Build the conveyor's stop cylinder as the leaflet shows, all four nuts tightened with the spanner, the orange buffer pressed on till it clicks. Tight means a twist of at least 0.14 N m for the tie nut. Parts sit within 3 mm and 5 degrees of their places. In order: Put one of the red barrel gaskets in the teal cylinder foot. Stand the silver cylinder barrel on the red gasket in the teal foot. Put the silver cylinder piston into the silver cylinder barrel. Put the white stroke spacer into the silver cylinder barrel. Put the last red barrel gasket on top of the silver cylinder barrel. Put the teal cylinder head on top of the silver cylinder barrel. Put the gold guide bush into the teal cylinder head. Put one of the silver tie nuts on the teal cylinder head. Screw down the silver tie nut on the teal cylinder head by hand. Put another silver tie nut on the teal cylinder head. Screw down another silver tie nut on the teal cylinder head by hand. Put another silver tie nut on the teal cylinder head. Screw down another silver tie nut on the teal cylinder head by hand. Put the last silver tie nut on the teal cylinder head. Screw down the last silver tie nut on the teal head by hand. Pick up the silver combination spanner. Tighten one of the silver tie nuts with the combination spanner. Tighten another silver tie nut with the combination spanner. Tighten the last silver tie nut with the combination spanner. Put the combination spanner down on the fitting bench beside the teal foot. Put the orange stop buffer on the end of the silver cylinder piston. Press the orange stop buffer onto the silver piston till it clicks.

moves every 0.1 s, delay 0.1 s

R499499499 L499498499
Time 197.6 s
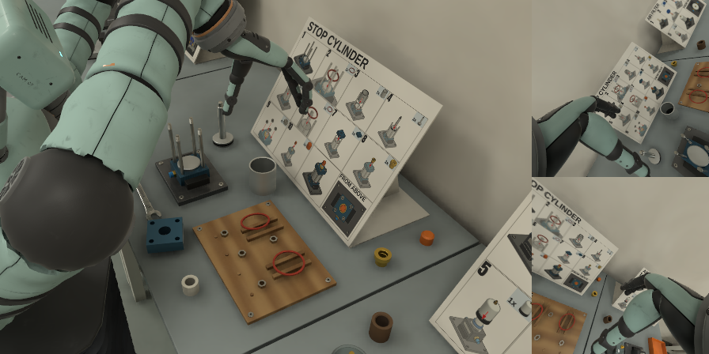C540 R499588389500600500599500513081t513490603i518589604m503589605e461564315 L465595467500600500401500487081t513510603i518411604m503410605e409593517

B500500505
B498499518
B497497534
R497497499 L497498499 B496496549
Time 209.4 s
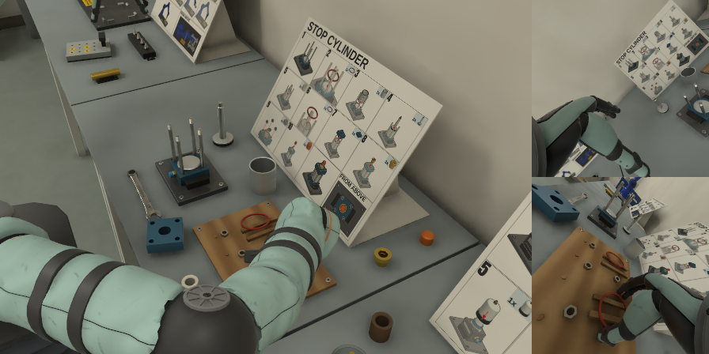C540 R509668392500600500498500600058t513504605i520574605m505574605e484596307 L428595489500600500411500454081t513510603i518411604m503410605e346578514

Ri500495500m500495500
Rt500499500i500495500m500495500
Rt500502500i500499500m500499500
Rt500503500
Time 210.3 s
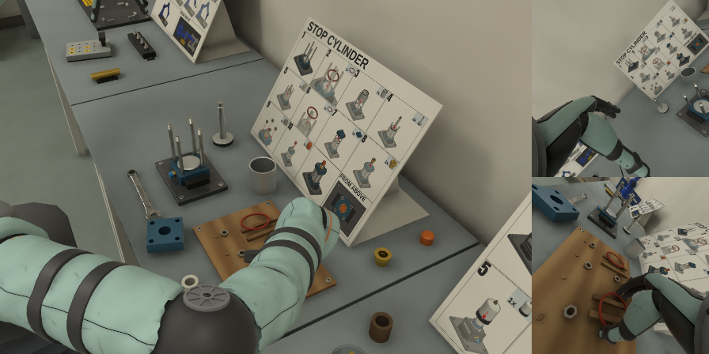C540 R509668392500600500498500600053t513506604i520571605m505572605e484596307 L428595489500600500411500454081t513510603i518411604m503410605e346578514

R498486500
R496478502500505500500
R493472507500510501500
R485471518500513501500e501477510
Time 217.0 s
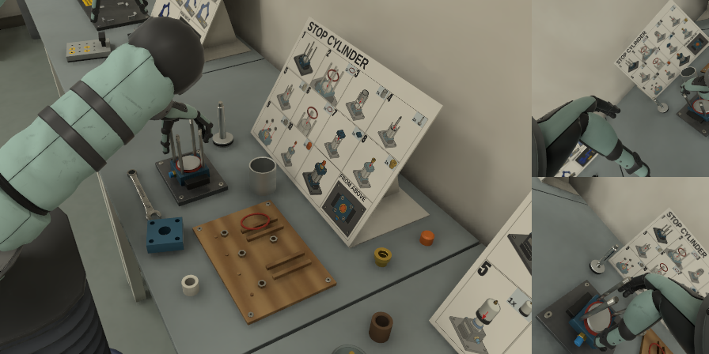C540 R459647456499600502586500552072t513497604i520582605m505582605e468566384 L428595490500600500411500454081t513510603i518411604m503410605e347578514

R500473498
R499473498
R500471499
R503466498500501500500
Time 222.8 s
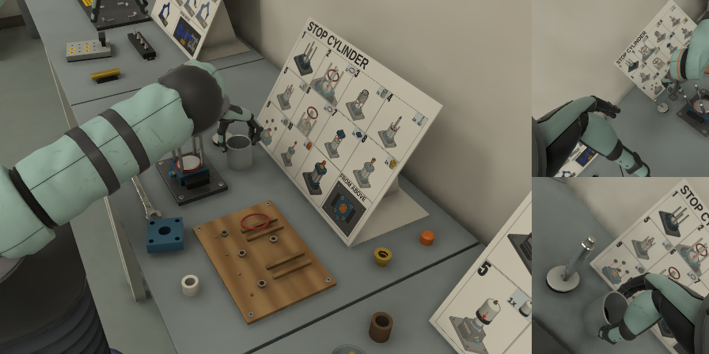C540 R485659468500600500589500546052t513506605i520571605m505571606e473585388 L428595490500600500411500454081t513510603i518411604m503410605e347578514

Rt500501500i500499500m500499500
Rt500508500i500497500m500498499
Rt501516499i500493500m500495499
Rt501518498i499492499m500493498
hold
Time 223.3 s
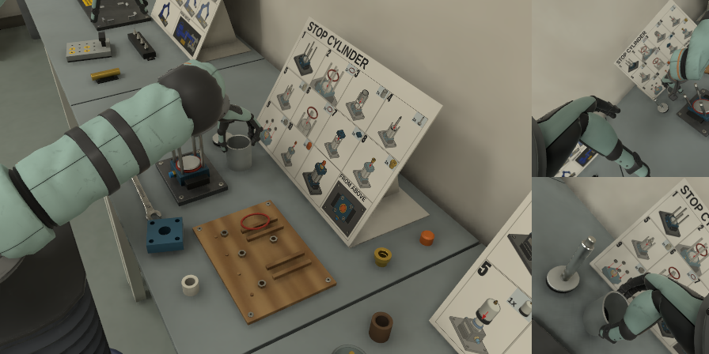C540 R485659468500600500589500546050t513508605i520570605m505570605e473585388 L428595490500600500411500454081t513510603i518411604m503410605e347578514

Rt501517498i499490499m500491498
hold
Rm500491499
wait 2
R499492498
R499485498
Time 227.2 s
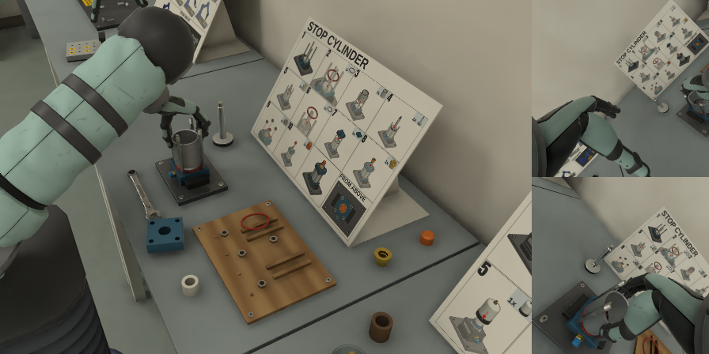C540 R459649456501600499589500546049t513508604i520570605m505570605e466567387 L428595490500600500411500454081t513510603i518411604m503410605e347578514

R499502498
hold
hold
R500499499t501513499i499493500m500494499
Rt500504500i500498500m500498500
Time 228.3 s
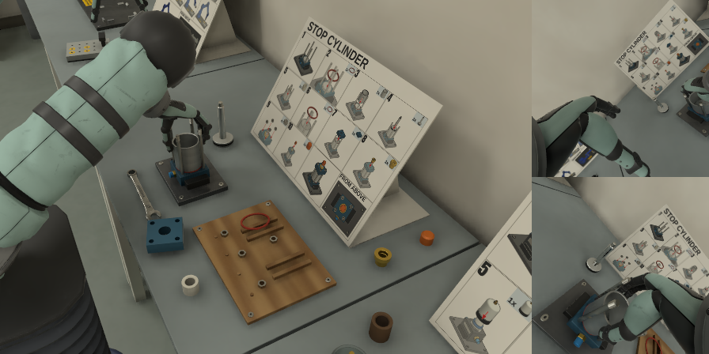C540 R459650456501600499589499546059t512503605i520575605m505575605e466567388 L428595490500600500411500454081t513510603i518411604m503410605e347578514

hold
hold
Rt500499500
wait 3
Li501500500
Lm501500500
Li502500500m502500500
hold
hold
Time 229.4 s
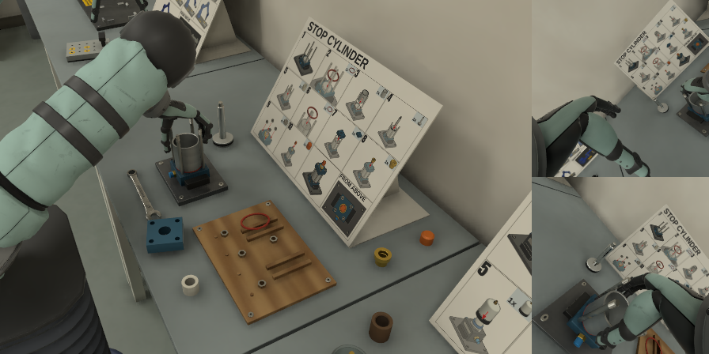C540 R459650456501600499589499546066t512500605i520578605m505578605e466567388 L428595490500600500411500454081t513510603i520411604m505410605e347578514

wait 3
R499492499 Lt500495501i500508501m500506500
R499486499 Lt500489501i500514501m500511500
R499480498 Lt500488501i500514501m500512500
R499475498 L500499498t500487500i500511500m500512500
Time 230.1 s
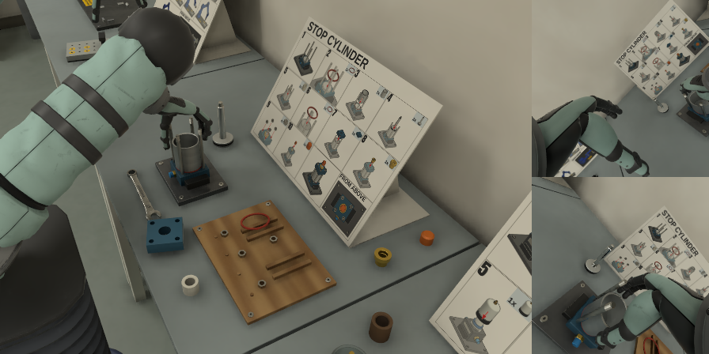C540 R459646456501600499589499546066t512500605i520578605m505578605e465564386 L428595490500600500411500454071t513503605i520422606m505418605e347578514

R500473498 L504503498t500489500i500511500m500512500
R501473497 L510509498t500488500i500511500m500512500
R505471489 L519519498t500498500i500499500m500502500
R511471479 L528528498t500490499i500503499m500504499
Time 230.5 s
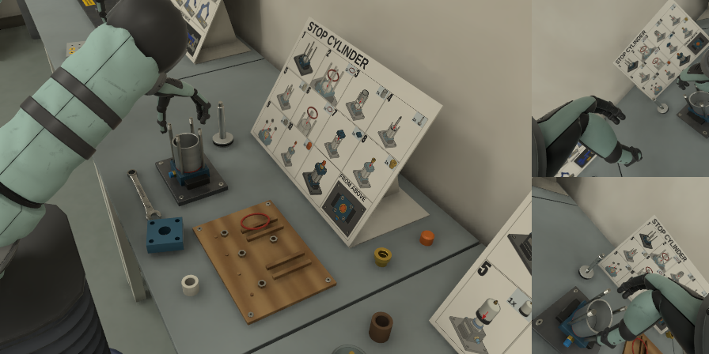C540 R459633454501600499589499546066t512500605i520578605m505578605e465557380 L433600490500600500411500454043t513489605i520434606m505432605e352580516

R518479467 L534533498t500499500i500503500m500502500
R523488458 L537535497t500496500m500505500
R524492454500500500500 L539536497i500501500m500501500
R524493454 L539535498t501485498i500506499m500506499
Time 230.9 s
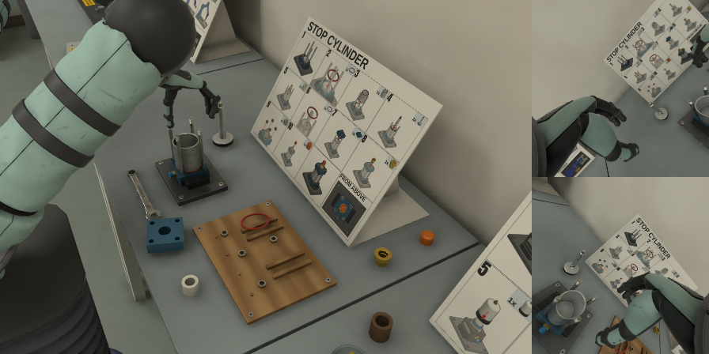C540 R467627440501600500589499546066t512500605i520579605m505578605e472553362 L447614489499600499411499454038t513486604i520437606m505435605e368590519

R524493455 L539535498t500499500i500501500m500502500e539534499
R523493455 L539534498t500493499i500504500m500504500
R524493454499501501500 L538531498501500499500t499505501i500498501m500499501
R524493454 L534527498i500498500
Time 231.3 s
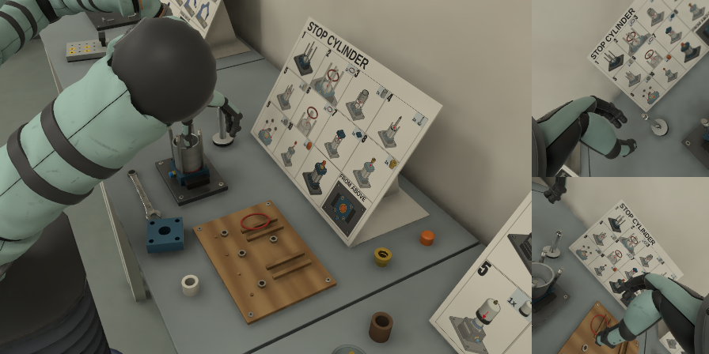C540 R478624420501600500589499546066t512500605i520579605m505578605e477554338 L465630489499600499411499454028t513480604i520440605m505438605e384603517

R524493454 L525520498m500499500
R524493454500500500500 L515511499
R523493455 L506504499
R523493455
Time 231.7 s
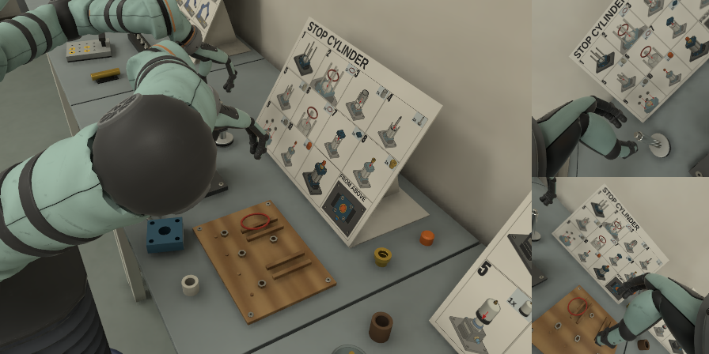C540 R489621400500600501589499546066t512500605i520579605m505578605e475561313 L474638488500600500411500454033t512483605i520437605m505437605e390609515

R524494455
R524496456
R524497456
R523498456
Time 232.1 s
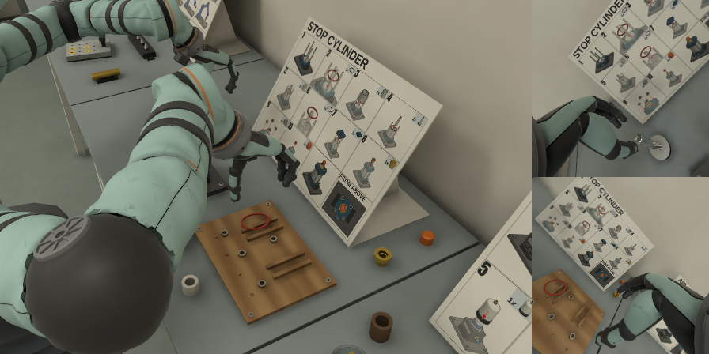C540 R501619378500600501589500546066t512500605i520579605m505578605e467570293 L475638488500600500411500454033t512483605i520437605m505438605e390609515

R521500459
R518502465
R513501475
R507501485
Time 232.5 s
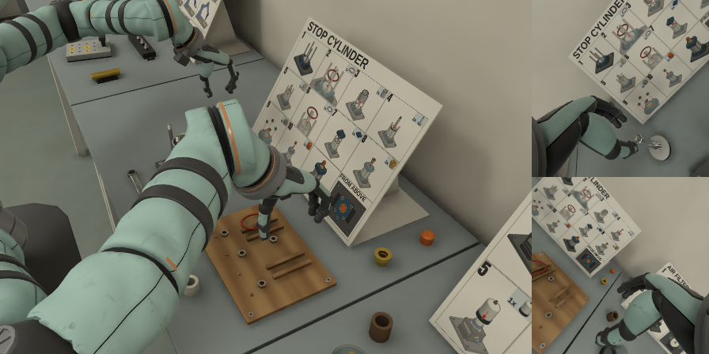C540 R509620363500600501589500546066t512500605i520579605m505578605e459577283 L475638488500600500411500454033t512483605i520437605m505438605e390609515

R503500493
hold
hold
hold
hold
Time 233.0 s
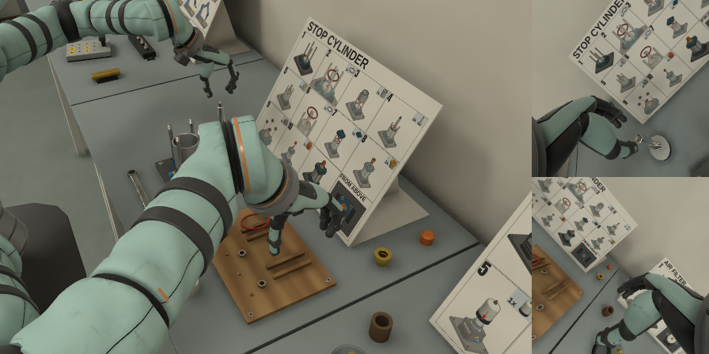C540 R511621361500600500589500546066t512500605i520579605m505578605e458577282 L475638488500600500411500454033t512483605i520437605m505438605e390609515

hold
R498498501 L498497500
R498498502
L498498500
hold
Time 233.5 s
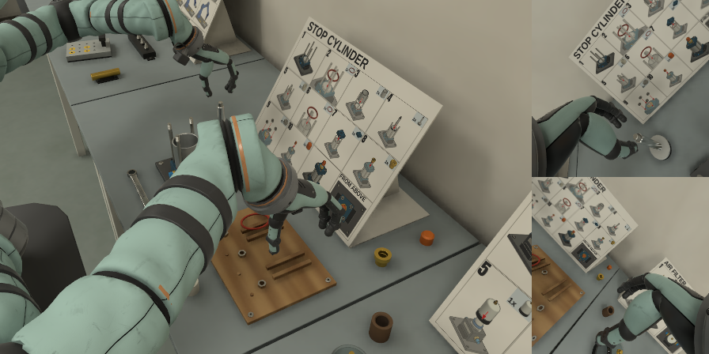C540 R510621361500600500589500546066t512500605i520579605m505578605e458577282 L474638488500600500411500454033t512483605i520437605m505438605e390608515

hold
L499504500
L499511501
L499517501
R499498500 L499520500
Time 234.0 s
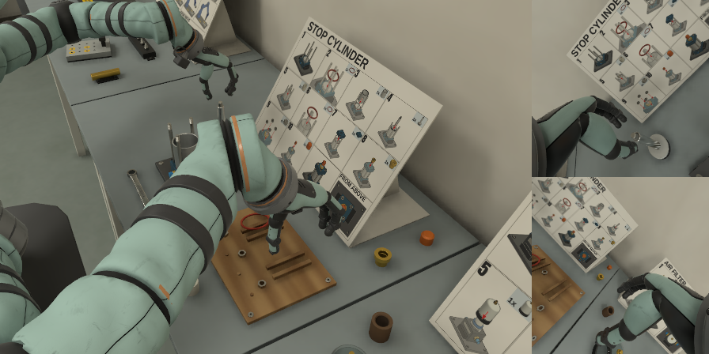C540 R510621361500600500589500546066t512500605i520579605m505578605e458577282 L474643489500600500411500454033t512483605i520437605m505438605e389611515

L499518500
L499513500
L499506500
hold
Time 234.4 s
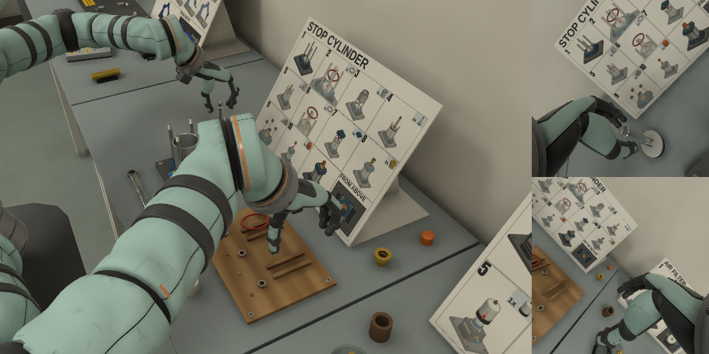C540 R510621361500600500589500546066t512500605i520579605m505578605e458577282 L474649489500600500411500454033t512483605i520437605m505438605e388615515

hold
Lt500496500i500503500m500502500
Lt500493500i500505500m500505500
Li500505500
Lt500494500i500505500m500505500
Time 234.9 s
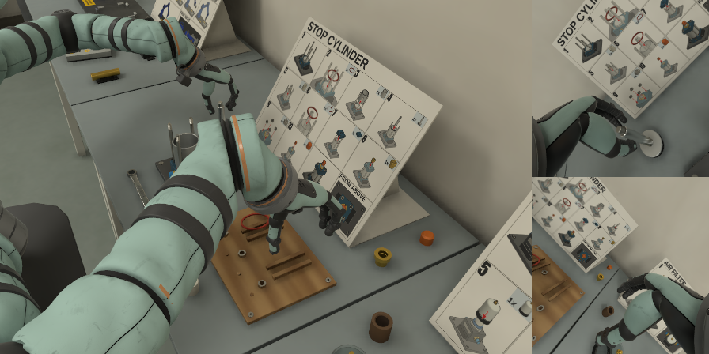C540 R510621361500600500589500546066t512500605i520579605m505578605e458577282 L474649489500600500411500454023t512477605i520442605m505442605e388615515

Lt500495500i500505500m500505500
Lt500495500i500505500m500505500
Lt500495500i500505500m500505500
Lt500494500i500505500m500505500
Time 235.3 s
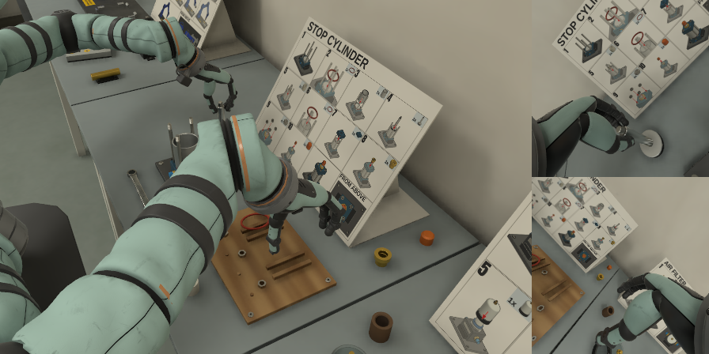C540 R510621361500600500589500546066t512500605i520579605m505578605e458577282 L474649489500600500411500454012t513473605i520448605m505448605e388615515

Lt500499499i500505500m500505500
Lt500500499m500501500
Lt501491497i499503499m500502499
Lt502484495i499505497m500504497
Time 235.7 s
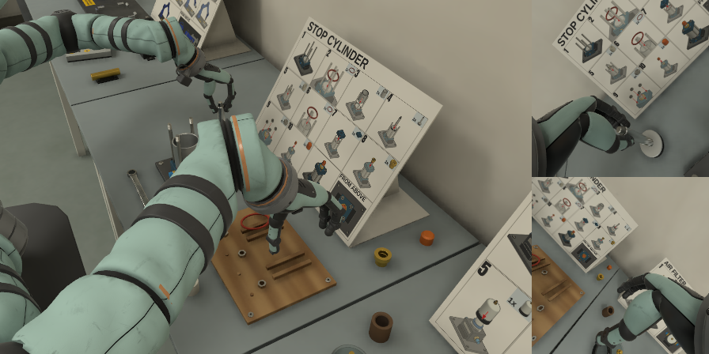C540 R510621361500600500589500546066t512500605i520579605m505578605e458577282 L475649489500600500411500454011t512473605i520450606m505449605e388615515

Lt502480493i499507497m500507497
Lt502482494
Li498508497m499507497
hold
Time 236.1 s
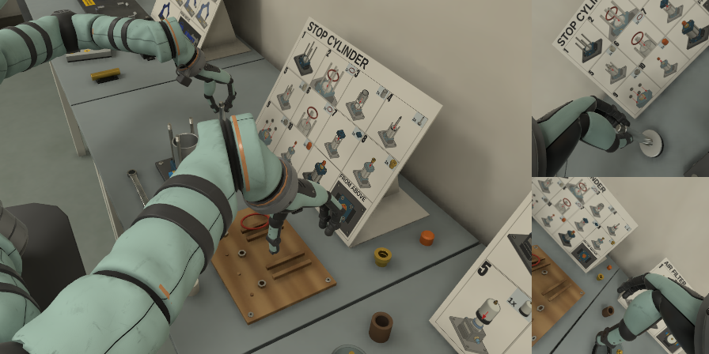C540 R510621361500600500589500546066t512500605i520579605m505578605e458577282 L474649489500600500411500454008t513470604i521449605m505449605e388615515

Lt502484494m499508496
L499498500
L499493500
L499486500
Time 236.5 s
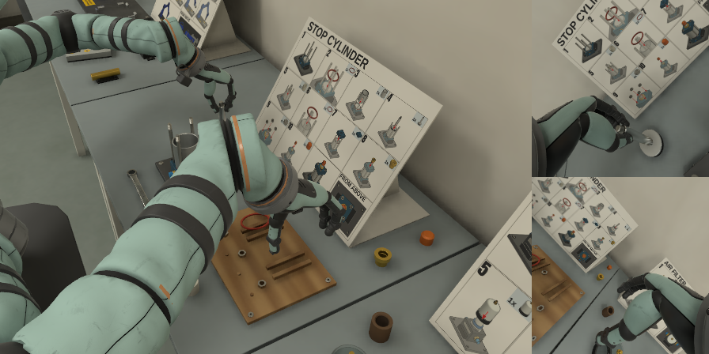C540 R510621361500600500589500546066t512500605i520579605m505578605e458577282 L475648489500600500411500454008t513470604i520449605m505449605e389614515

L498477499
L498467497
L496459494
L494454490
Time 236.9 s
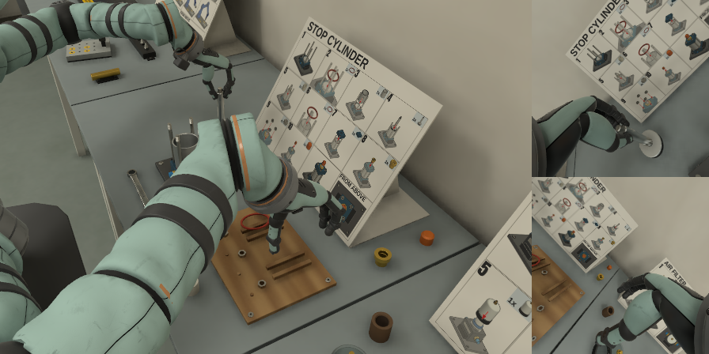C540 R510621361500600500589500546066t512500605i520579605m505578605e458577282 L474633487500600500411500454008t513470604i520449605m505449605e390607515

L493452485
L490454481
L487458476
L486463471
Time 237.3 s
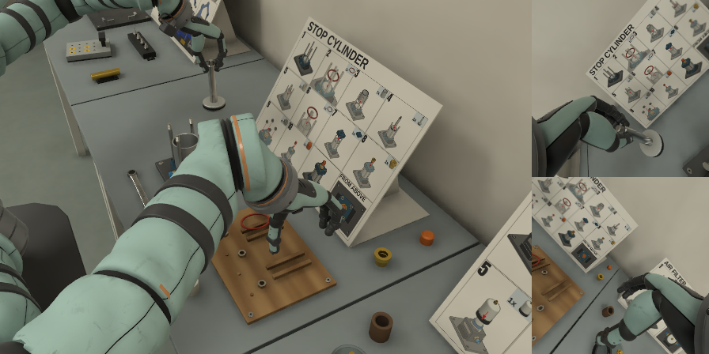C540 R510621361500600500589500546066t512500605i520579605m505578605e458577282 L470616479500600500411501454008t513470604i520449605m505449605e392594513

L483474464
L480486459
L481498461e512486491
L483506466e513494492
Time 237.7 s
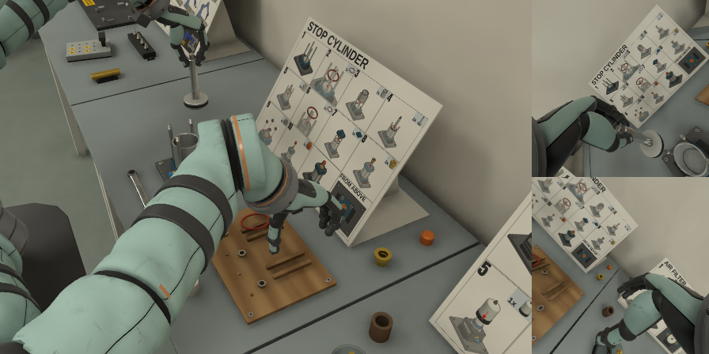C540 R510621361500600500589500546066t512500605i520579605m505578605e458577282 L462610463501600501411501454008t513470604i520449605m505449605e396583510

L488507476t501485494i499509497e510496494
L492504486
L495501494
hold
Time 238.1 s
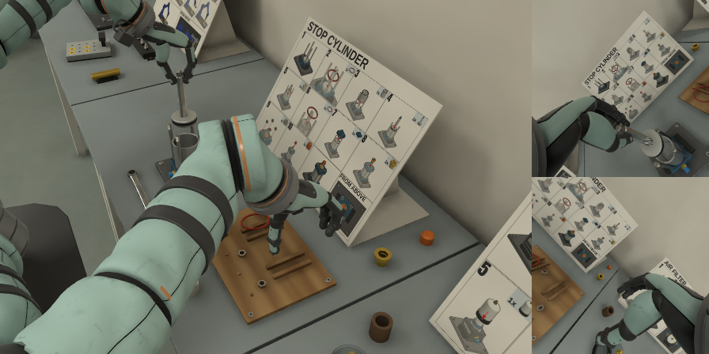C540 R511621361500600500589500546066t512500605i520579605m505578605e458577282 L459613455500600500411500454008t513469604i521449605m505449605e399581508

hold
hold
L498502500501500499500
L497508500501500497500
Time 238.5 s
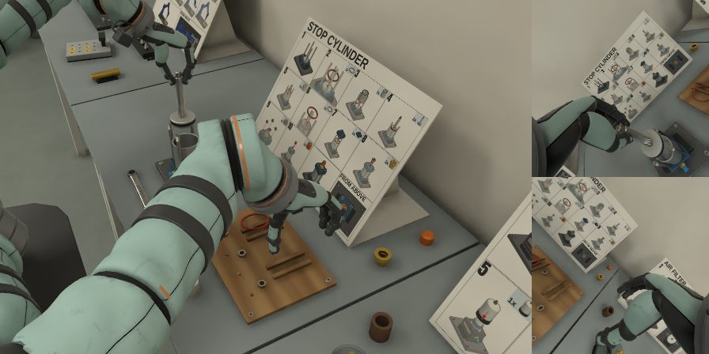C540 R510621361500600500589500546066t512500605i520579605m505578605e458577282 L459614455501600501411501454008t513469604i521449605m505449605e399582508

L497514500
L497519500500500499500
L498518500
L499515500
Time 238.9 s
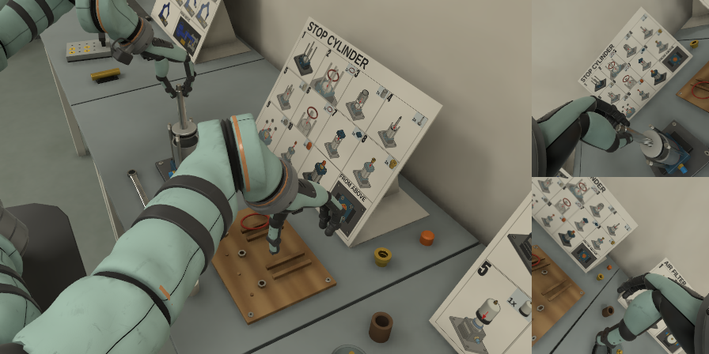C540 R510621361500600500589500546066t512500605i520579605m505578605e458577282 L458623455503600501411503454008t513469604i521449605m505449605e399587509

L499510500
L498509500
L498513499e502516502
L498519500
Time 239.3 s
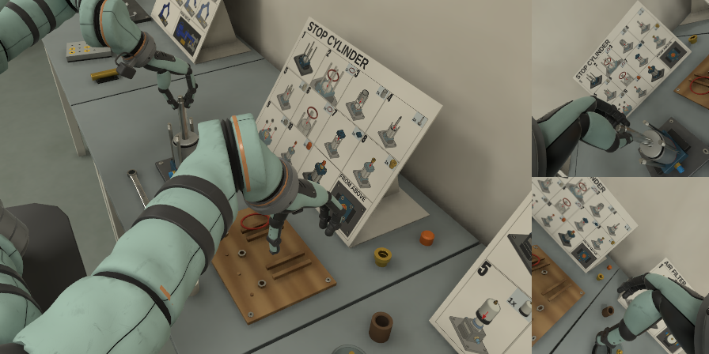C540 R510621361500600500589500546066t512500605i520579605m505578605e458577282 L458629455503600501411503454008t513469604i521449605m504449605e400592510

L499521500
L499521500
L498514500
L498507500t501486495i498510497
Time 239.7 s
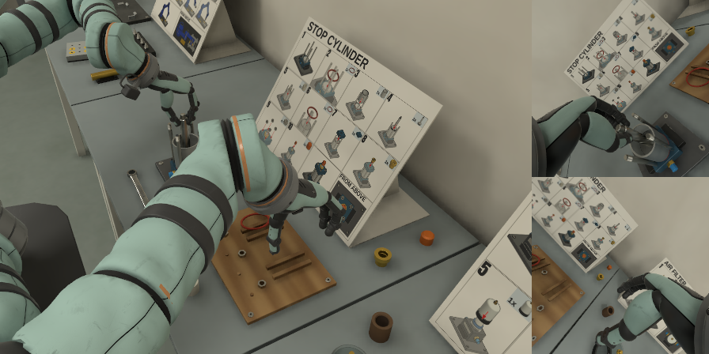C540 R511621361500600500589500546066t512500605i520579605m505578605e458577282 L458638455503600501411503454008t513469604i521449605m504449605e400598510

hold
hold
hold
L499499500t500489497i498507498m500505498
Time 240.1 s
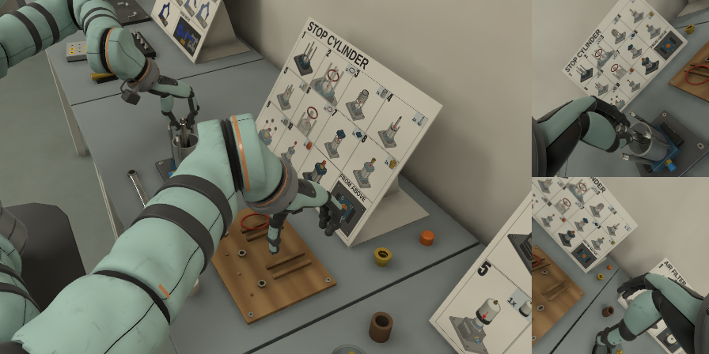C540 R510621361500600500589500546066t512500605i520579605m505578605e458577282 L458638455503600501411503454009t512470605i521449605m504449605e400599510

Lt500496499i499502499m500502499
Lt500501500i500499500m500499500
Li500499500m500499500
Lt500502500i500498500m500498500
Lt500502500i500498500m500498500
Lt500507500i500494500m500494500
Lt501510500i500492500m500491500
Lm501493500
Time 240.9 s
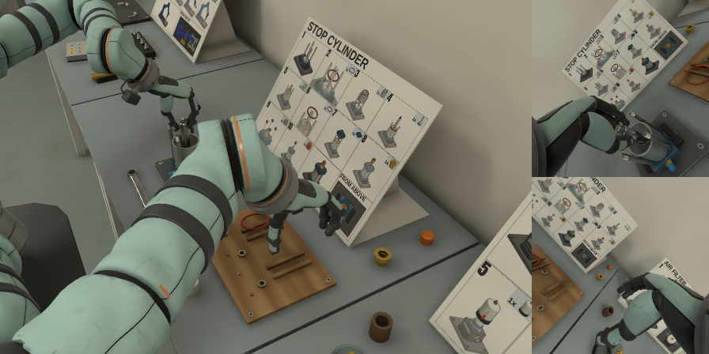C540 R510621361500600500589500546066t512500605i520579605m505578605e458577282 L458638455503600501411503454022t512477605i521443606m504443605e400599510

Li499497500m501497500
Lt500502500i499499500
hold
hold
hold
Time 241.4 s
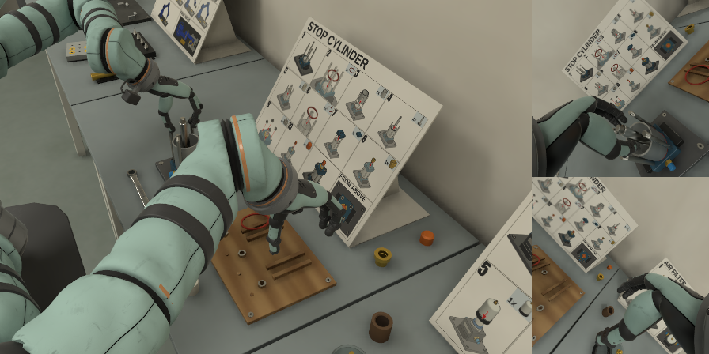C540 R510621361500600500589500546066t512500605i520579605m505578605e458577282 L458638455503600501411503454030t513482605i520439606m505440605e400599510

R497500501500498500500t500505500i500494500m500495500 L499493500
R494503502500495500500t500511500i500489500m500489500 L498486501
R490507504500491500500t500503500i500498500m500499500 L495477507
R486510505500487500500t501509500i499496500m500496499 L492472515
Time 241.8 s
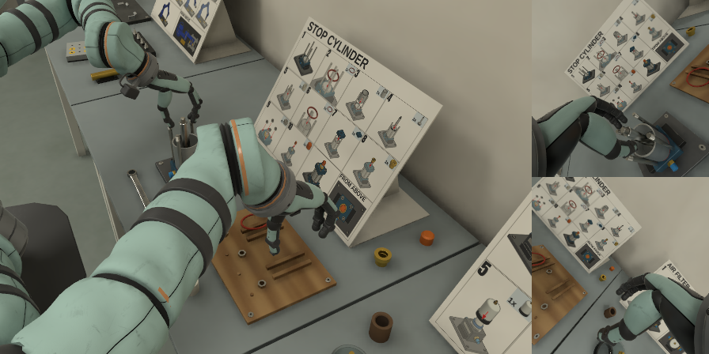C540 R508624363500600500584500555054t512506605i520572605m505572606e458578282 L457631458503600501411503454030t513482605i520439606m505440605e398595511

R483512507500484500500t500502500i500497500m500497500 L486477527
R482514508500482500500t500503500 L481485538500500501500
R481514508500482500500t500502500i500499500m500498500 L479490543e450503516
R482514508500482500500t500509499i500496500m500496499 L478492544499500501500e447504512
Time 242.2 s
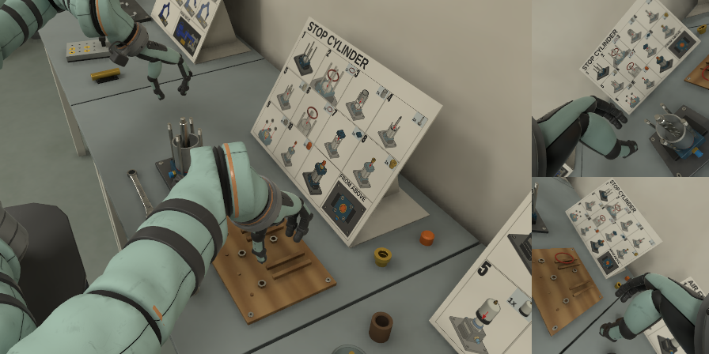C540 R500631366500600500566500575046t513510605i520569605m505569605e456579280 L449625474502600501411502454030t513482605i520439606m505440605e380592517

R482515508501482500500t500501500i500499500m500499500 L478492544
R482515507501482501500t500506499i500495499m500496499 L479492543
R482514506500482501500t500497500i500501500m500501500 L479492543500499501500
R482514507500482500500 L480492542
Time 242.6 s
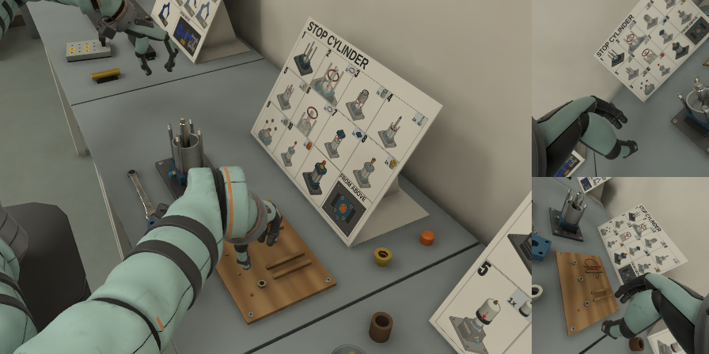C540 R493637369500600500545500589038t513515604i520565605m505566605e457579280 L441623491501600500411501454030t513482605i520439606m505440605e356589518

R482515508500482500500 L481492539500500501500
R482515508500482500500 L483493534
R482514507500482500500 L488495524
R482514507500482500500 L492497514
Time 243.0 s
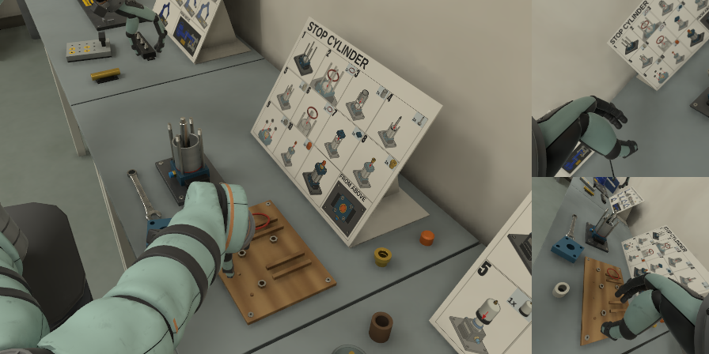C540 R486644373500600500519500598044t513511604i520568605m505568605e461579283 L435620506500600500411500454030t513482605i520439606m505440605e341581513

R482514507500482500500 L496497506
R482514507500482500500e513497513 L498498502
R481514507500482501500
R481514507500482500500
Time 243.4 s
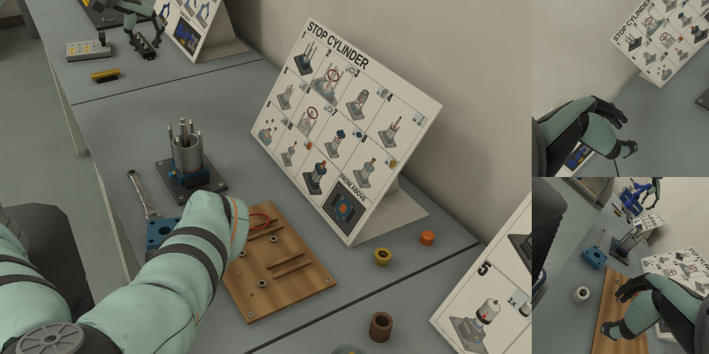C540 R477652376500600500487500599044t513511604i520568605m505568605e466579288 L434620508500600500411500454030t513482605i520439606m505440605e340581512

R481514507501482500500
R482513507500482500500
R483512507500483500500
R485511506500486500500
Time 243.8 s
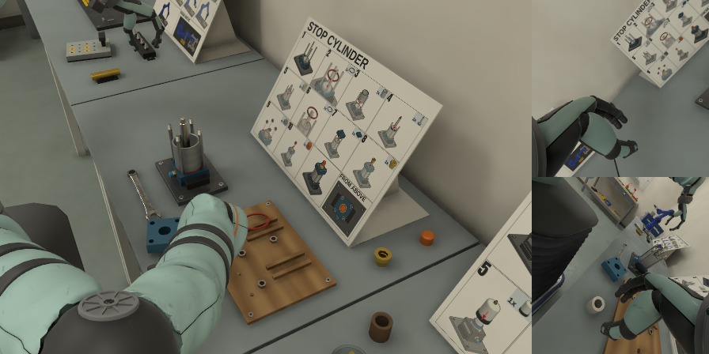C540 R470658380500600500464500593044t513511604i520568605m505568605e473580295 L434620508500600500411500454030t513482605i520439606m505440605e339580512

R489508504500490500500
R493504502500494500500
R496501501500497500500
R498499500
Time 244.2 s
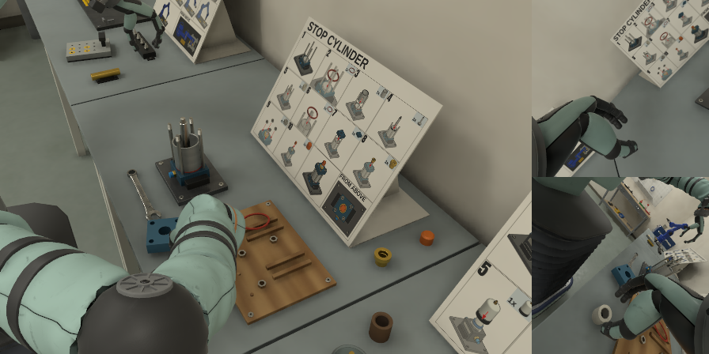C540 R467661381500600500454500589044t513511604i520568605m505568605e476581298 L434620508500600500411500454030t513482605i520439606m505440605e339580512

hold
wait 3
R500499498 L499499498
hold
L499499499
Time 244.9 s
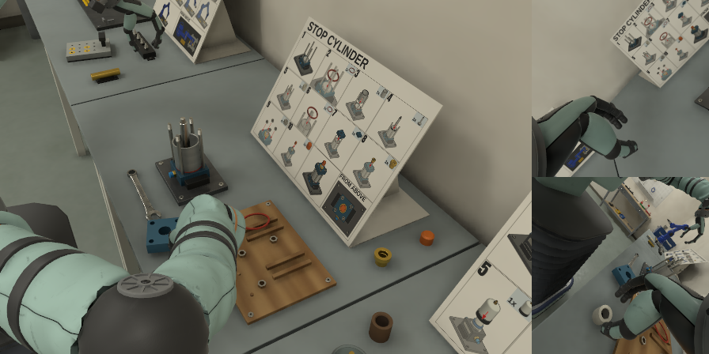C540 R467661381500600500454500589044t513511604i520568605m505568605e476581298 L434620508500600500411500454030t513482605i520439606m505440605e340581513

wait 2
R499502500
R499506499
R499510499
R498513499
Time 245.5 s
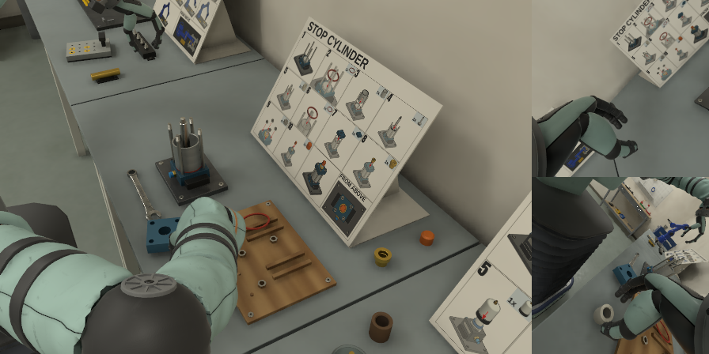C540 R467664381500600500454500589044t513511604i520568605m505568605e477582299 L434620508500600500411500454030t513482605i520439606m505440605e340581513

R498510500
R499506500
R499503499
R499500499
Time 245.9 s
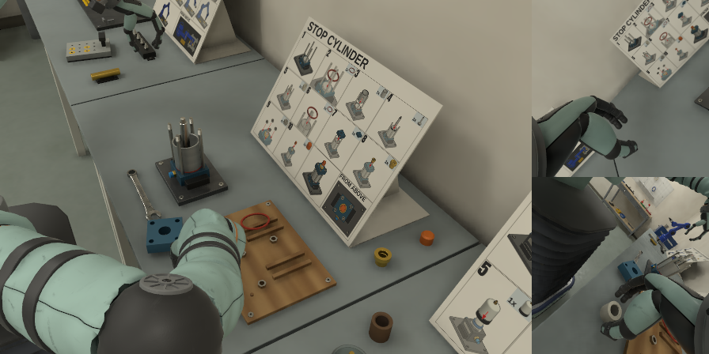C540 R467667381500600500454500589044t513511604i520568605m505568605e478584300 L434620508500600500411500454030t513482605i520439606m505440605e340580512

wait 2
Rt500503500i500497500m500498500
Rt500505500i500495500m500496500
Rt500505500i500495500
Rt500505500i500495500m500496500
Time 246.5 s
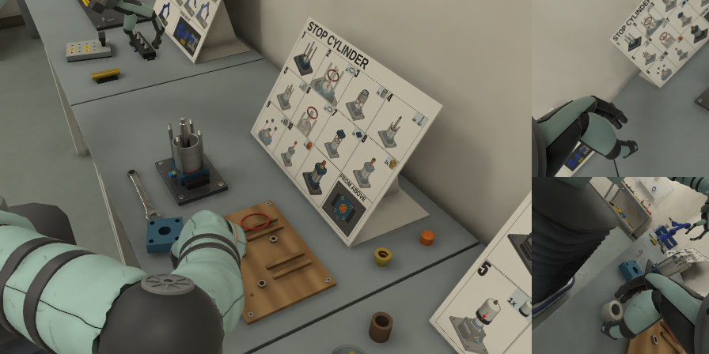C540 R467667381500600500454500589038t513514604i520564605m505565605e478584300 L434620508500600500411500454030t513482605i520439606m505440605e340581513

Rt500504500i500495500m500496501
Rt500504500i500495500m500496501
Rt500504500i500495500m500496500
Rt500504500i500495500m500495500
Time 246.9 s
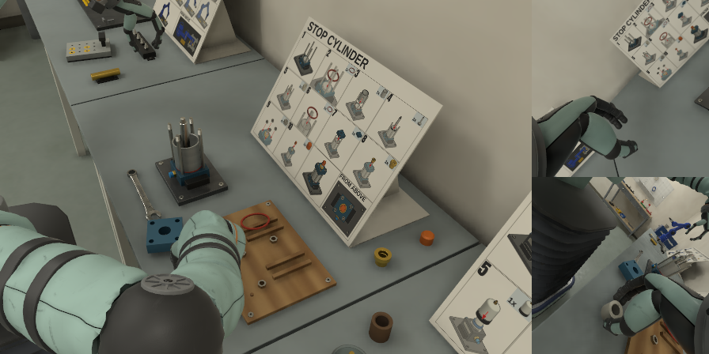C540 R467667381500600500454500589027t513519604i520558605m505560606e478584300 L434620508500600500411500454030t513482605i520439606m505440605e340580513

Rt500504500i500495500m500494500
Rt500501500
Rt500501500i500498500m500499500
Rt500506499i499497499m500499499
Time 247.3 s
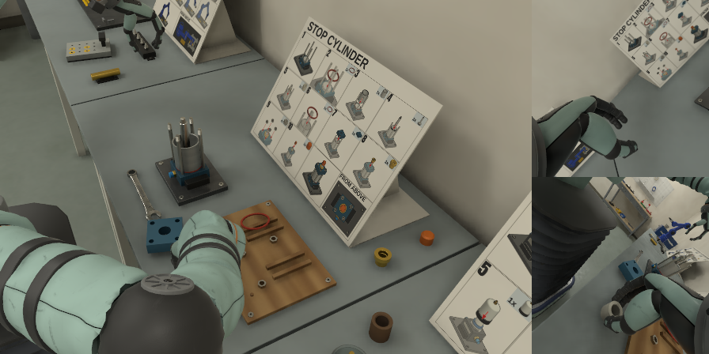C540 R467667381500600500454500589023t513520605i520555606m505556606e478584300 L434620508500600500411500454030t513482605i520439606m505440605e340580513

Rt501511497i499496498m500497498
Rt501513497i499495498m500496498
Ri499494498m500495498
R499498499m500494498
R499493499
